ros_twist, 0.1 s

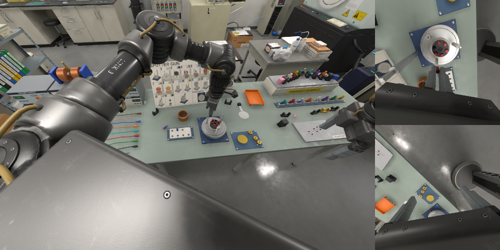R 480 -311 1181, 0 0 -100, -100 0 0, 110. L 572 95 1030, 0 0 -100, -100 -5 0, 9. Base. Camera 116 29 1547, 51 23 -82, 41 -91 0

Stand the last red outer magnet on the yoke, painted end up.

right_twist: {linear: {x: 0.000, y: 0.000, z: 0.000}, angular: {x: 0.00, y: 0.00, z: 0.00}}
right_gripper: {position: 0.110}
left_twist: {linear: {x: 0.047, y: -0.084, z: -0.065}, angular: {x: -0.02, y: -0.04, z: -0.05}}
left_gripper: {position: 0.006}
cmd_vel: {linear: {x: 0.000, y: 0.000}, angular: {z: 0.00}}
